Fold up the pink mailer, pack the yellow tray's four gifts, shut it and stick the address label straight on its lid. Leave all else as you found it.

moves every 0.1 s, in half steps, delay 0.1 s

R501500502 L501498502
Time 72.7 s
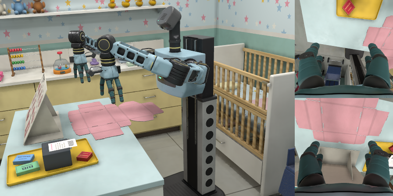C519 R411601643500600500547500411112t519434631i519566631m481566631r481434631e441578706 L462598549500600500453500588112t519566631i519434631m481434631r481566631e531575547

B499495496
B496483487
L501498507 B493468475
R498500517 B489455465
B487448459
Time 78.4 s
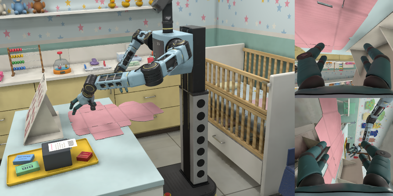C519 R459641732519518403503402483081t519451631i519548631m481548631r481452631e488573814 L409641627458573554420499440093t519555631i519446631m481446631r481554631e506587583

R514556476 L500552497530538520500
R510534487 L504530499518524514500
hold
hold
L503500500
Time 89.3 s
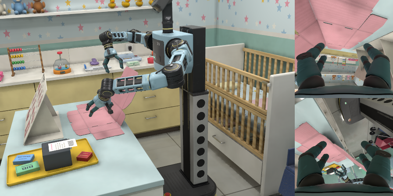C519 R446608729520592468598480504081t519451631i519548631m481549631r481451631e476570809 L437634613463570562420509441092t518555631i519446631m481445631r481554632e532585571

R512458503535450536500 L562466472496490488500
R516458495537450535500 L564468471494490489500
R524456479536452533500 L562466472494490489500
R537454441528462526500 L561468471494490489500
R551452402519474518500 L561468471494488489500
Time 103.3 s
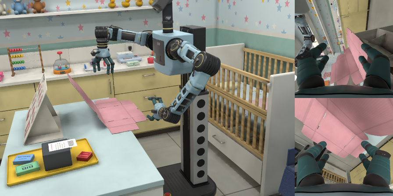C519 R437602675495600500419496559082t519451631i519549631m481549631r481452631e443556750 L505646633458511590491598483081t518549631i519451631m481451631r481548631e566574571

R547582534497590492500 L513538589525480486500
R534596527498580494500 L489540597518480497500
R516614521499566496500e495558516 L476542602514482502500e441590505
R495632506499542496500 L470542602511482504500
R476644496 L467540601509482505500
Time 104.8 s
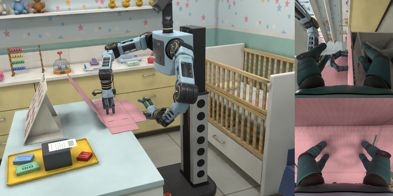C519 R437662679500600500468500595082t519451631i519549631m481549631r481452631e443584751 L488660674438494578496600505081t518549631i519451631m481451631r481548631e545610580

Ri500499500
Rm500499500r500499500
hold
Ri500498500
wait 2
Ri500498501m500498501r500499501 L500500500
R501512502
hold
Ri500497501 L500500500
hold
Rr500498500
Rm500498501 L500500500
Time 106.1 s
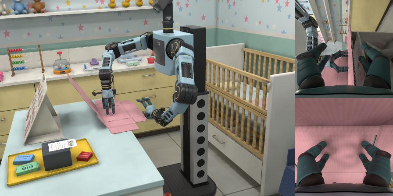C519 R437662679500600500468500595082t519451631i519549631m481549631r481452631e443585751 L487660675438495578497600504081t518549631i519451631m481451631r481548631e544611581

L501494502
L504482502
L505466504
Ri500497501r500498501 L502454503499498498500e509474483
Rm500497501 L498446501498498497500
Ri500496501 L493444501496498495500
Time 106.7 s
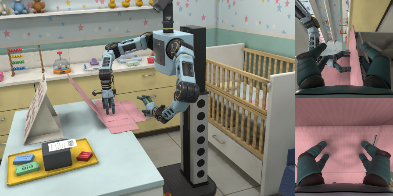C519 R437662679500600500468500595082t519451631i519549631m481549631r481452631e443585751 L487655675437496578497600504081t518549631i519451631m481451631r481549631e546609579

L486444498495498496500
Rr500498500 L479442496496498498500r500495500
Rm500498500 L469444493497498500500r500491501
Ri500497500m500498500 L459444489r500488502
L448450485498498501500r500486502
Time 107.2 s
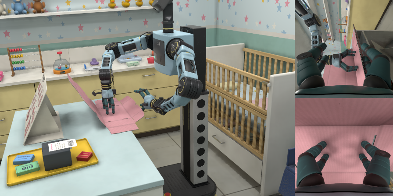C519 R437662679500600500469500595081t519451631i519549631m481548631r481451631e443584751 L483643674436500577501600501081t518549631i519451631m481451631r481556630e548601575

L437458481498496501500r500486502
L430470481494496499500r500486502
L425482482488498491500r500486501
L423494486482498486500r500487501
Rr500499500 L422506487477500483500r500489501
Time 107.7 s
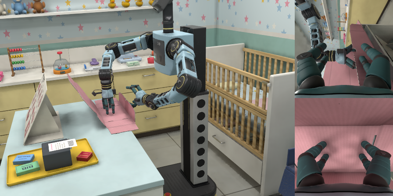C519 R437662679500600500469500595081t519451631i519549631m481548631r481451631e443584751 L472638671435505576504600497081t518549631i519451631m481451631r481548631e546599574

L430516488477500483500
L440518491478500484500
L457516493483500488500r500500501
Lr500503500
L497502500500498500500r500506500e497498500
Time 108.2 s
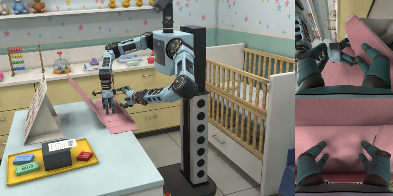C519 R437662679500600500469500595081t519451631i519549631m481548631r481451631e443584751 L460641669437522574515597483081t518549631i519451631m481451631r481539632e543601575

L521492501508498507500r500508499e495480491
Rr500500501 L544486504515498513500r500510499
L562482508522500521500r500511499
Rt500500501m500499501 L575486512524500522500r500510499
L583494519523502520500r500509499
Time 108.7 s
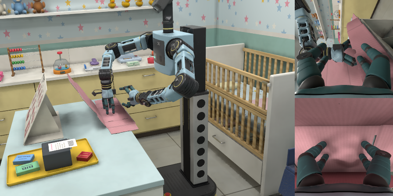C519 R437662679500600500469500595081t519451631i519549631m481548631r481451631e443585751 L467638670435510575507599492082t518549631i519451631m481451631r481546631e544598574

L585506515519504515500r500507499
L584516503
L582522479
Ri500496501m500498501 L580520450r500498500
Rt500504500i500491500m500491500r500507500 L566520421497510500500r500496501
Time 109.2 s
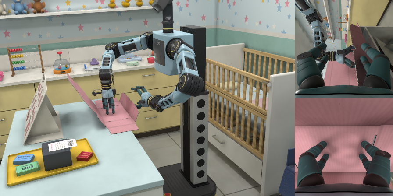C519 R437662678500600500469500595081t519451632i519548631m481549631r481451632e443585751 L482640669435500576500600500082t518549631i519451631m481451631r481553630e549598574

Rt500509500i500485500m500485500r500514500 L544522403492524496500
Rt500512500i500481500m500481500r500518500 L523528393487538493500
Rt500509500i500488500m500486500r500514500 L507534388481548489500
Rt500502500i500496500m500494500r500507500 L501536393480550488500
Rt500498500i500502500m500500501r500501500 L498532406480546488500
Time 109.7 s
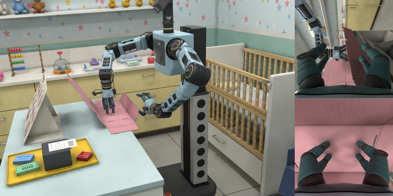C519 R437662678500600500468500595063t519460631i519538631m481540631r481459631e443584751 L489645650451507587502600493081t518549631i519451631m481451631r481549631e556585570

Rt500496500i500504500m500502500r500499500 L499526430484534489500
Rt500495500i500505500m500504500r500498500 L499516460
Ri500506500m500505500r500496500 L499508483
Rt500495500i500507500
Rt500496500m500506500r500495500
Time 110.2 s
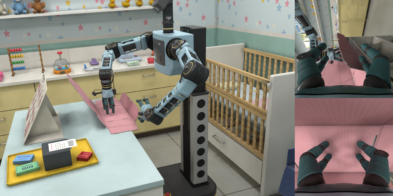C519 R437662678500600500468500595068t519456631i519540631m481540631r481459631e443584751 L489650639468517593505599484081t518549631i519451631m481451631r481549631e554583569

Rr500494500
Rt500497500i500505500 L498500501
L483500498500502500500
Rm500507501 L465500494
L447494493e462510499
L434486496e456506499
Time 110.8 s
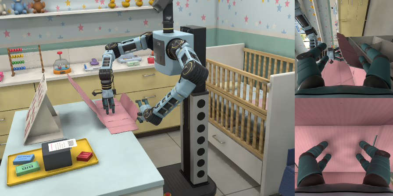C519 R437662678500600500468500595075t519454631i519545631m481540631r481457631e443584751 L486650638469517594505599484081t518549631i519451631m481451631r481549631e551584569

Ri500502500r500496500 L428478505
L427474516
L428474528
L430476537500500500500
L433482544
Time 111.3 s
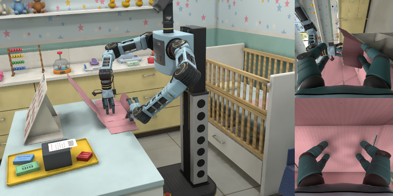C519 R437662678500600500468500595076t519454631i519547631m481540631r481453631e443584751 L474646639470517594505599484081t518549631i519451631m481451631r481549631e544585569

L438488551r500499500
L448498560
L460506566
L480514566
L496514551
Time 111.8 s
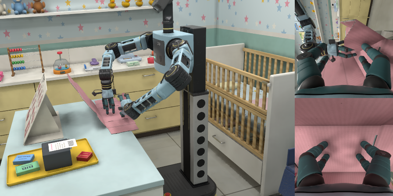C519 R437662678500600500468500595077t518455631i519547631m481540631r481453631e443584751 L462644649470517594505599484082t518549631i519451631m481451631r481549631e533588572

L503506510
L499496466t500499500
L487490421500494500500
L475488396500490500500
L465490383500484500500
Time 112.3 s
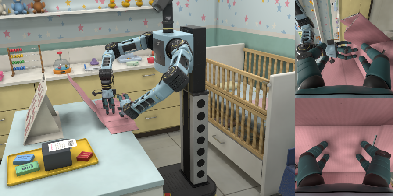C519 R437662678500600500468500595077t518454631i519547631m481540631r481453631e443584751 L461645650469517594505599484081t518548631i519451631m481451631r481549631e533589572

L458492378500480500500
L454500379498476501500t500501500
L450510380497474502500
L446520385495472506500
L443524395491472512500
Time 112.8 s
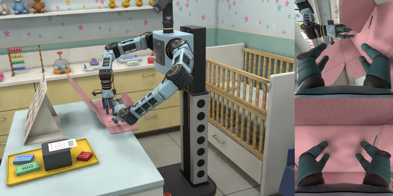C519 R437662678500600500468500595077t518454631i519547631m481540631r481453631e443584751 L452645623455517588507599484082t518549631i519451631m481451631r481549631e535588571

L447522425484478525500e481512508
L451516460474484538500e483514508
L456512486466490547500
L456510502462494549500
L452508520465496543500
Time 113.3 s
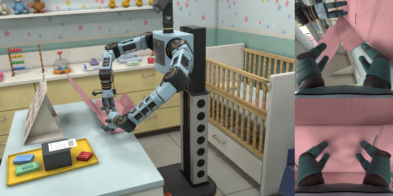C519 R437662678500600500468500595077t518454631i519547631m481540631r481453631e443584751 L442648611443517580492596474082t518549631i519451631m481451631r481549631e533590572

L447506539471496535500
L449504552482496522500
L457502556
L472500542
hold
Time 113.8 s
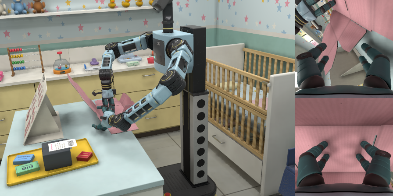C519 R437662678500600500468500595077t518454631i519547631m481540631r481453631e443584751 L432649617437517576471586457082t518549631i519451631m481451631r481549631e528594575

hold
hold
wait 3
L498500504
hold
hold
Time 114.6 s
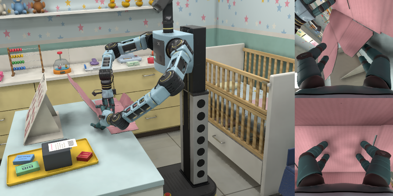C519 R437662678500600500468500595077t518454631i519547631m481540631r481453631e443584751 L431649620437517575471586457082t518549631i519451631m481451631r481549631e527595575

hold
hold
L517498509504500495500
L535498516510498487500
L544494521520500474500
L541488524531502461500
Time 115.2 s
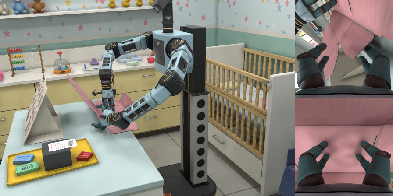C519 R437662678500600500468500595077t518454631i519547631m481540631r481453631e443584751 L434649621437517576475588459082t518549631i519451631m481451631r481549631e530594574

L535482531537506453500
L529476541539508449500
L526474556534510456500
L523474568524514466500t501499500
L518478579514514479500
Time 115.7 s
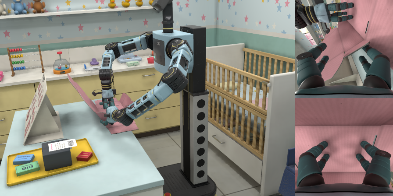C519 R437662678500600500468500595077t518454631i519547631m481540631r481453631e443584751 L440645629445517582503598481083t518550631i519451631m481451631r481549631e531590573

L515486585507514489500e475494504
L502496587502510496500t500498501e469504509
L487508581
L473514566500500500500
L467516543500494500500t500501500
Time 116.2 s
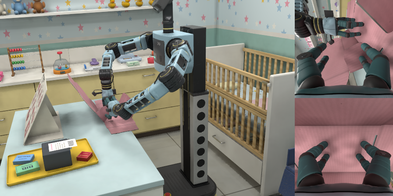C519 R437662678500600500468500595077t518454631i519547631m481540631r481453631e443584751 L442644643452517586508599485081t519548631i519451631m481451631r481549631e527590574

L487508513500496500500
L515498483500502500500
L537490453500508500500
L549486432500508500500
L547488418500508500500
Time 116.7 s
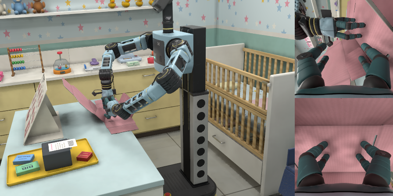C519 R437662678500600500468500595077t518454631i519547631m481540631r481453631e443584751 L442645644453517586508599485082t519549631i519451631m481451631r481548631e527590573

L544492410
L535494415
L528496428
L517498454
L509498475
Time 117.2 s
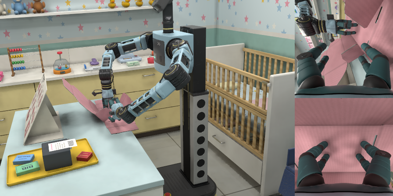C519 R437662678500600500468500595077t518454631i519547631m481540631r481453631e443584751 L450643628455517588508599485082t519549631i519451631m481451631r481548631e534587571

hold
hold
hold
L500500503
R499496506 L503492500493500498500t500489500i500512500m500512500r500489500
R499466511 L506476498484502492500
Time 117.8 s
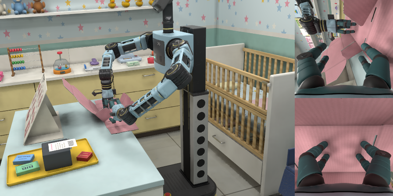C519 R437662678500600500468500595077t518454631i519547631m481540631r481453631e443584751 L451643625455517588508599485081t519548631i519451631m481452631r481548631e535586571

R497428515 L511456494471502489500t500499500i500502500m500502500r500499500
R496386518t500498500i500502500m500504499r500499500 L515436491461502485500t500492499i500515499m500515499r500486499
R500372530499508498500 L521426488454502483500t500497500i500503500m500503500r500497500
R507376545495520491500i500501500 L520422487451504482500t500487498i500519497m500519497r500481497
R514400567492540483500m500501500r500499500e512458587 L517426489450504481500t500501500i500497500m500497500r500502500
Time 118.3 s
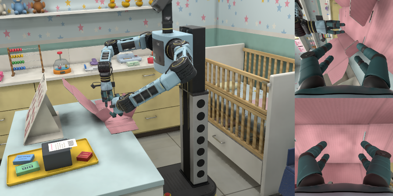C519 R437648681500600499469501595081t519452631i519548631m481548631r481452631e442578756 L453635623458537583515593467055t519537631i519466631m481466631r481535631e542577568

R523432586486558475500 L512434493450504481500t500502500
R530458601483572468500 L508452504448504479500
R535474607480578465500 L503476518448504479500t500502500e467458503
R537480610481582462500 L499498531449504476500
R540482611481582462500 L495512539449504476500
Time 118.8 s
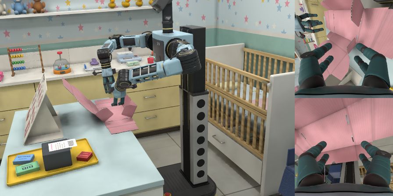C519 R441634696513598487507512599081t519451631i519548631m481549631r481452631e448574779 L455624622467567566524574437057t519537631i519464631m481464631r481536631e546569568

R540482611481582462500 L493520543449504476500
R542480609479582463500 L494522545450504478500
R542480609479582463500 L496522546450506478500
R542480609481582462500 L496522546450506478500
R540486598483580458500 L496522546450506478500
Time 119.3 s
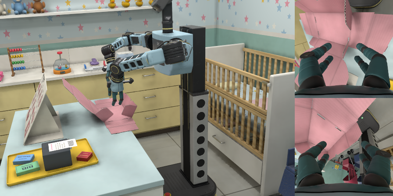C519 R450630719521589460567517573081t519451631i519548631m481549631r481452631e479572810 L454629631483592536531540414058t519537631i519463631m481463631r481537631e524556573

R538492582488576451500 L494524545450504478500
R534502557492568441500 L491524550454504480500
R531512534494558431500 L485524562461504482500
R526520518497550424500 L478524573472504486500
R526524508497546421500 L471522583482502493500
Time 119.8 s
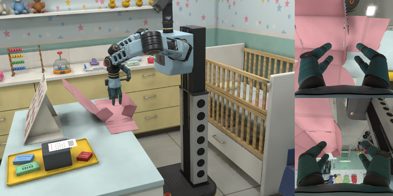C519 R457629732526578442594494535081t519451631i519548631m481549631r481452631e495569816 L453633639497600508532509406058t519537631i519463631m481463631r481537631e506550585

R528524506497546421500 L471524583e427504579
R528524504497546421500 L473528579497500500500
R529524505498546423500 L478540563
R529526505498546423500e492510496 L486552541
R528526504498546423500e495512496 L493564521
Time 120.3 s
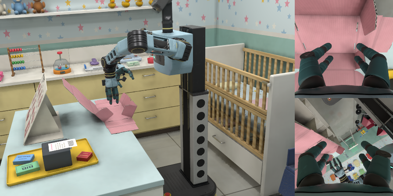C519 R462633733542556429583445506081t519451631i519548631m481549631r481452631e493570816 L447639655501600499531499405058t519537631i519463631m481463631r481537631e491551601

R530526502497546421500e496510498 L499570506
R530524502497546421500e496508498 L503570500
R531526504497546421500e496506498 L504572499
R526528500498544426500e489510496 L503564500
R517534489499540433500e478516492 L502556499
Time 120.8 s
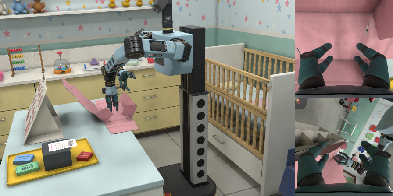C519 R468638733541531414541410487081t519451631i519548631m481549631r481452631e492572815 L446653658501600500531500405058t519537631i519463631m481463631r481537631e486558605

R502540473498530448500 L503544498
R486546453500518470500 L503534498
R474546444 L503526498
R471540444502504496500 L502520499
R477530457 L502516499
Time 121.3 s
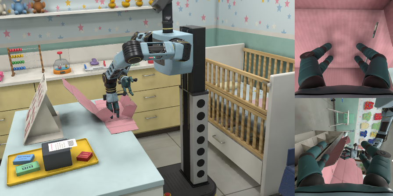C519 R467646728532517407506401484081t519451631i519548631m481549631r481452631e484577812 L446662658500600500531500405058t519537631i519463631m481463631r481537631e485563607

R486518473
hold
Li500499501m500499501
hold
Lt500499501m500498501
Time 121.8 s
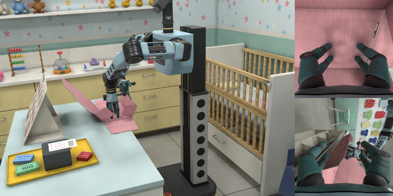C519 R464650722531517406505402484081t519451631i519548631m481549631r481452631e479581809 L446662658500600500531500405058t519538631i519464631m481464631r481537631e485564607

hold
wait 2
R499498496
Li500498501m500497501
Lt500498500
hold
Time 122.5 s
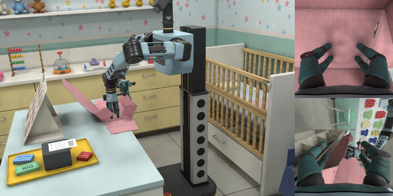C519 R464650722531518406505402483081t519451631i519548631m481549631r481452631e479581809 L446662658500600500531500405058t519537631i519463631m481464631r481537631e485564607

hold
R483500491
R467498483e475506484
R450492471
R442486461 Li500498500m500497500r500500501
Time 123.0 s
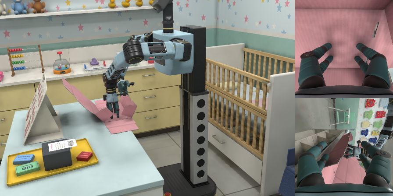C519 R460649720531517406505402484081t519451631i519548631m481549631r481452631e476581807 L446662658500600500531500405058t519537631i519463631m481464631r481537631e485564607

R444478450
R449474444
R457470435 Lm500496500
R465472429
R473476422 Lm500496501
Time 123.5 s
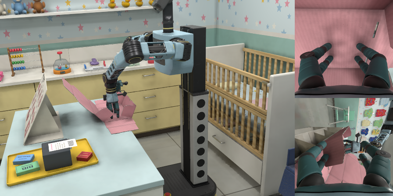C519 R451645711531518407505402483081t519451631i519548631m481549631r481450631e470583804 L446662658500600500531500405058t519537631i519463631m481463631r481537631e484564607

R482484421
R496496420 Lr500501501
R508506423 Lt499498501
R521514436t500501500e474516470
R526514455t500501500 Lt499498500
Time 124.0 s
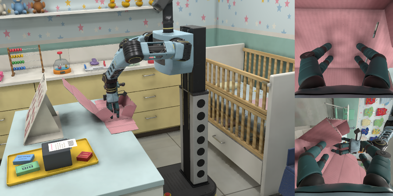C519 R448643696531518407506402483082t519451631i519548631m481549631r481451631e464585797 L446662658500600500531500405058t519537631i519463631m481463631r481537631e484563607

R507506492t500501500 Li500498501r500501500
R478494524500502500500
R442488553500506500500
R416486565500510500500 Lt500499500
R399488568500516500500 Lm500496500
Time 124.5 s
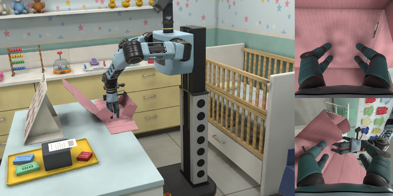C519 R445644697529518406505402483081t518452631i519548631m481549631r481451631e462585796 L446662658500600500531500405058t518537631i519463631m481463631r481536631e485564607

R389490566500520500500
R385496564498524501500 Lt500499500r500502500
R385506561498526504500
R387520560497528510500
R392530553498528517500
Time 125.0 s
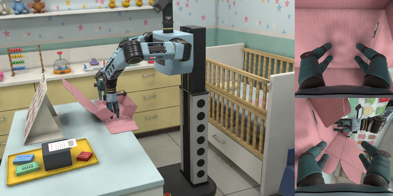C519 R421643712514517402504401483081t518452631i519548631m481549631r481451631e463585797 L446662658500600500531500405058t518537631i519463631m481462631r481537631e485564607

R408530531499522531500
R426524506498516547500
R443518486500510558500 Lm500498501
R454514473499508561500 Li500497500r500501501
R464510454502506554500e486516475 Lt501499501
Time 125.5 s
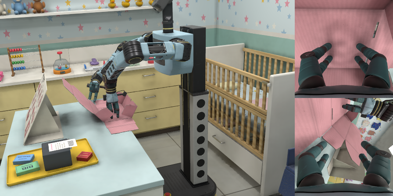C519 R406648715500517402528405483081t518452631i519548631m481549631r481451631e461589793 L446662658500600500531500405058t518537631i519463631m481462631r481537631e485564607

R475508436500504543500e482514471 Lm500499500
R486506427501502527500
R496504427501502514500
R500500447
hold
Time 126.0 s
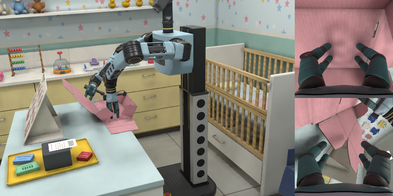C519 R402649703494517402549414482081t518452631i519548631m481549631r481451631e458592788 L446662658500600500531500405059t519537631i519462631m481462631r481537631e485564607

R501500489
Lm500500501
hold
Lt500499500i500499501
hold
R504500499
R518500504
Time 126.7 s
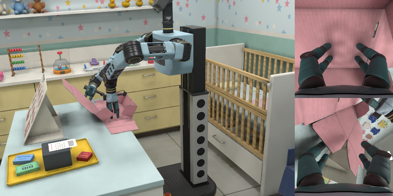C519 R402649701493517402549415482081t518452631i519548631m481549631r481451631e457593787 L446662658500600500531500405059t519537631i519462631m481462631r481537631e485564607

R533500507501500494500 Li500499500
R546496510499500483500
R550494509500500470500 Lm500501500
R546490507498498456500 Lt500499500
R540486499498496446500
